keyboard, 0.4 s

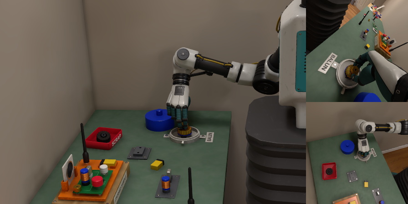R 61 772 1678, 0 100 0, -23 0 -97, 24, tips 15 27 124, 24 65 126, 7 65 126, -10 40 66, -21 39 60. Base. Camera 827, -2 38 93, 100 6 0

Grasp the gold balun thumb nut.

> d1 e36 x19 thumb 2 26 -8 index -2 -12 -4 middle -1 -10 -5 ring 0 0 -3 little 0 0 -3
